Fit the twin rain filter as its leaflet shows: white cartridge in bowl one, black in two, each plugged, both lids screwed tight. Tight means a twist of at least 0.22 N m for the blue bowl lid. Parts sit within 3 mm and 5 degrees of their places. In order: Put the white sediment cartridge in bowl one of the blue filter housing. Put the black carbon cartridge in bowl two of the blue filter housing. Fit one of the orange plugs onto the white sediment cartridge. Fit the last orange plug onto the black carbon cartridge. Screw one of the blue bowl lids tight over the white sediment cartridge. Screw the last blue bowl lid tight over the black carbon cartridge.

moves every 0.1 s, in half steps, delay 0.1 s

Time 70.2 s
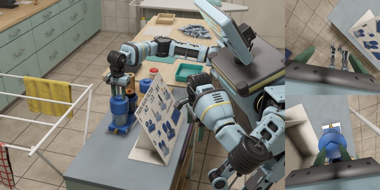C531 R468726610499600499406499535040e524677664 L550704515500600500478500598110e581681451

R499500502500500500515
hold
hold
hold
R501500498500494500500
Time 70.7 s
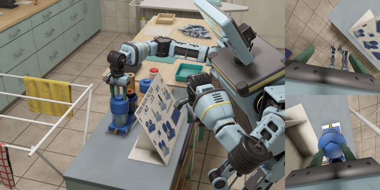C531 R468726610499600499406499535055e524677664 L550704515500600500478500598110e581681451

R500500500501470498500
R499500502501442498500
R499500502500418500500
R500500500500402500500
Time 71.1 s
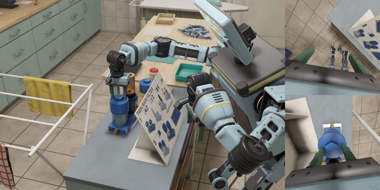C531 R468726610500600500401500514055e524677663 L550704515500600500478500598110e581681451

R500500500500394500500
R500500500500392500500
R500500500497392500500
R500500500497392500500
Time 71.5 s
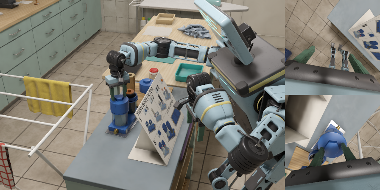C531 R468726610500600500419500442055e523678663 L550704515500600500478500598110e581681451

R500500500500394500500
R500500500500394500500e500496497
R500500500500392500500
R499500502497392500500
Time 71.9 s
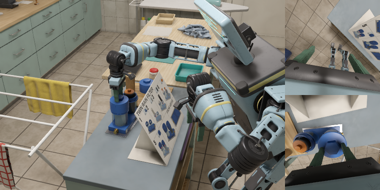C531 R468726610500600500475500403055e523678663 L550704515500600500478500598110e581681451

R500500500497392500500
R500500500500394500500
R500500500500392500500
R500500500498392499500
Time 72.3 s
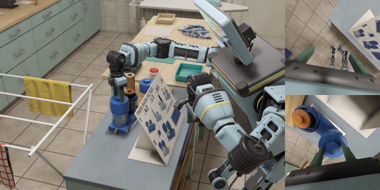C531 R468726610500600500560500420055e523679663 L550704515500600500478500598110e581681451

R500500500497392500500
R500500500499394502500e502494504
R500502500500394500500
R500500500500392500500
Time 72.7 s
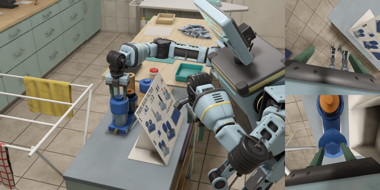C531 R468726610500600500599500487055e523679663 L550704515500600500478500598110e581681451

R500500500498392499500
R500500500498392499500
R500500500498394499500
R500500500499394502500
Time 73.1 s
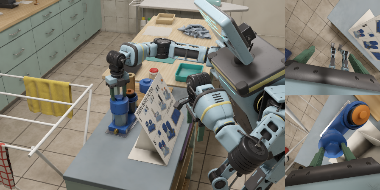C531 R468726610500600500578500563055e523679663 L550704515500600500478500598110e581681451

R500500500499392502500
R500500500500398500500
R500500500500418500500
R500500500498440499500
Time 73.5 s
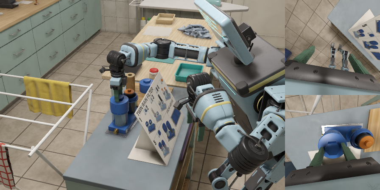C531 R468726610499600500511500599055e523680663 L550704515500600500478500598110e581681451

R500500500498468499500
hold
hold
R500500500500502500472
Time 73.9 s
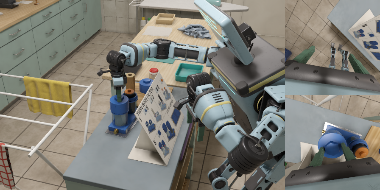C531 R468726610500600500483500599055e523680663 L550704515500600500478500598110e581681451

hold
R500500500
hold
R500500500502506501500
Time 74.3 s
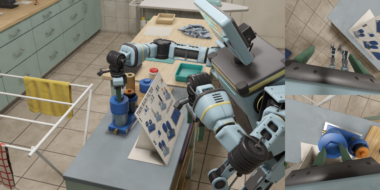C531 R468726610500600499484501599040e523680663 L550704515500600500478500598110e581681451

R500500500502526501500
R499500502502550501500e500492500
R499500502503574500500
R500500500503590500500
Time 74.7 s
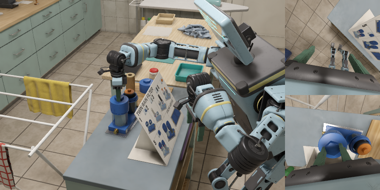C531 R468726610500600499497501600040e523679663 L550704515500600500478500598110e581681451

R500500500503596500500
R500500500503598500500
R500500500503598500500
R500500500504598498500
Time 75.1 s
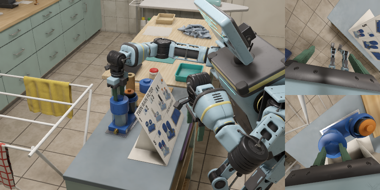C531 R468726610499600499566501575040e524679664 L550704515500600500478500598110e581681451

R498500499504598498500
R498500499502598497500
R498500499501596498500
R498500499501596498500
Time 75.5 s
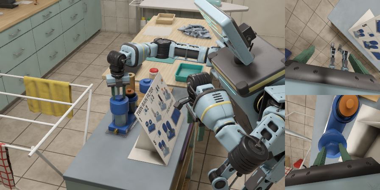C531 R468726610499600500599501512040e523679663 L550704515500600500478500598110e581681451

R498500499501598498500e501492498
R497500498501596498500
R497500498501586498500
R496500499501576498500
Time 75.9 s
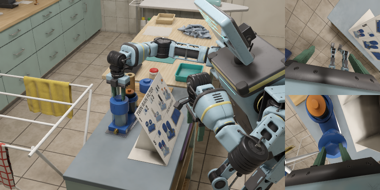C531 R468726610500600500582500443040e523679663 L550704515500600500478500598110e581681451

R496500499500566500500
R496500499500558500500
R496500499500550500500
R496500499502544501500
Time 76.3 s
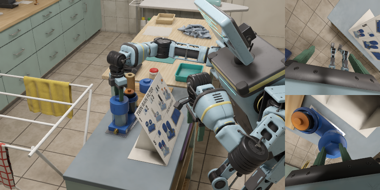C531 R468726610500600500545500411040e523679663 L550704515500600500478500598110e581681451

R496500499502540501500
R496500499502534501500
R496500499502520501500
hold
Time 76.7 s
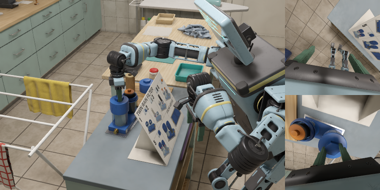C531 R468726610500600500518499402040e523679663 L550704515500600500478500598110e581681451

hold
R498500499500500500500
hold
hold
hold
R500500500
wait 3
R500500500500500500515
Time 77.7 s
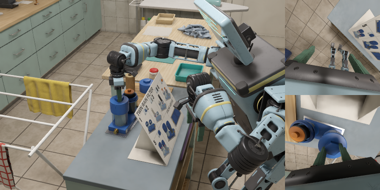C531 R468726610500600499515499401040e524679664 L550704515500600500478500598110e581681451

R498500499
R496500499500502500500
hold
R499500502
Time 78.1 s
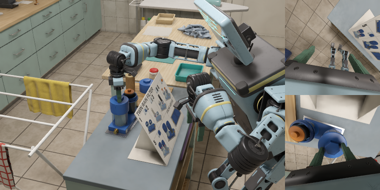C531 R468726610500600499515499401055e523679663 L550704515500600500478500598110e581681451

R503484507
R505464513
R513460534500494500500
R522472559500484500500
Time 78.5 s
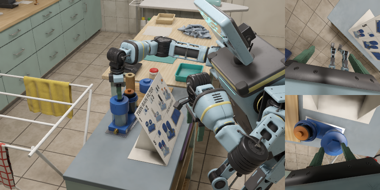C531 R468723611500600500514500401055e524677664 L550704515500600500478500598110e581681451

R528486585500476500500
R535492600500470500500
R539498605500466500500
R540498606500466500500
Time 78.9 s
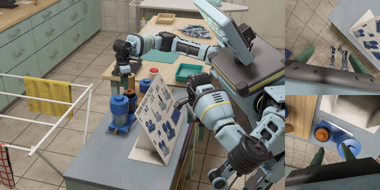C531 R475718631500600500534500406055e530677680 L550704515500600500478500598110e581681451

R538502607500466497500
R538504607500466497503
R539508605500466500500
R539510605500466500500
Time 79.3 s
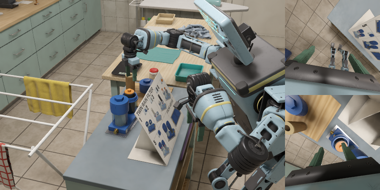C531 R484719654500600500556500417058e542679698 L550704515500600500478500598110e581681451

R539516605498466499500
R537524604498468499500
R536532603500468500500
R535538600500466500500
